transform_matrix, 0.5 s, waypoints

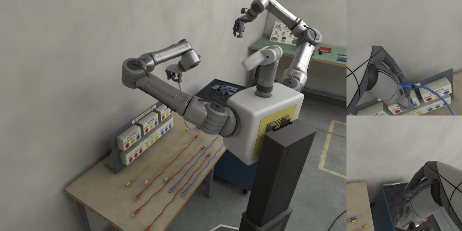R 596 -353 712, 5 16 -98, 96 -29 0, 9, tips 17 32 122, 18 69 124, 6 47 80, -10 43 72. L 598 93 525, 24 -17 -96, -88 -46 -14, 1, tips 18 -38 122, 19 -61 123, 7 -49 67, -12 -47 60. Base. Camera -556 825 1171, 71 -45 -54, -53 -85 1
right matrix: 0.289 0.956 0.051 0.596 0.942 -0.294 0.165 -0.353 0.173 0.001 -0.985 0.712; gripper: 0.009; thumb: 0.017 0.032 0.122; index: 0.018 0.069 0.124; middle: 0.006 0.047 0.080; ring: -0.010 0.043 0.072
left matrix: 0.418 -0.876 0.243 0.598 -0.870 -0.462 -0.170 0.093 0.261 -0.140 -0.955 0.525; gripper: 0.001; thumb: 0.018 -0.038 0.122; index: 0.019 -0.061 0.123; middle: 0.007 -0.049 0.067; ring: -0.012 -0.047 0.060
base: 0.000 0.000 0.000

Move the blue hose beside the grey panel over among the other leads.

right matrix: 0.290 0.956 0.052 0.595 0.942 -0.294 0.163 -0.354 0.171 0.001 -0.985 0.712; thumb: 0.017 0.033 0.122; index: 0.018 0.069 0.123
left matrix: 0.419 -0.875 0.242 0.587 -0.868 -0.464 -0.175 0.117 0.265 -0.137 -0.954 0.499; gripper: 0.000; thumb: 0.019 -0.043 0.120; index: 0.020 -0.056 0.121; middle: 0.007 -0.048 0.068
